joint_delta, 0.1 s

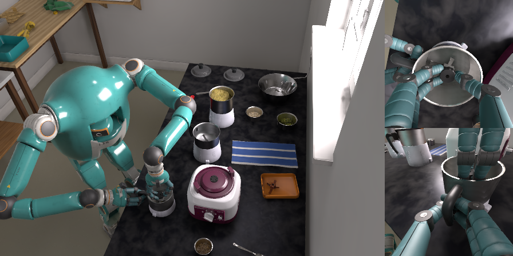R joints 43 67 -43 124 -108 19 -105, 450 -72 49, 38 83 -42, 91 -42 -1, 0, tips 0 8 140, 12 -6 143, -12 -6 144. L joints 105 28 -70 80 -97 92 127, 514 -38 80, 0 0 -100, 59 80 0, 17, tips 0 17 145, 12 -18 146, -12 -17 146. Torso joints 402. Base. Camera 1244 -508 1244, -53 49 -69, 72 69 -6

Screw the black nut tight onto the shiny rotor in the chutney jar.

Rt500506497i500495498m500494497 L506500492498505494276485t500483492i500513495m500514495 B500500500
